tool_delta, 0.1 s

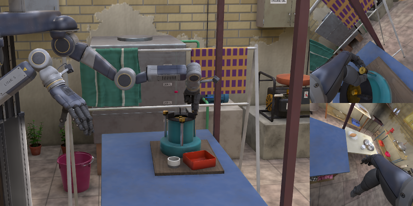R -254 403 1226, 0 100 0, 88 0 -48, 96, tips 15 -12 123, 21 106 124, 4 106 125, -13 107 122, -28 104 102. L 189 531 1861, 0 100 0, -5 0 -100, 22, tips 16 -28 124, 24 -64 126, 6 -66 126, -10 -43 56, -22 -42 51. Base. Camera 735, 0 26 97, 100 1 0

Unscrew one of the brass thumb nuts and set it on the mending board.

R500500500 L499502501499500529508t499505500i499493499m500495499r500501502l500501501 B500500500
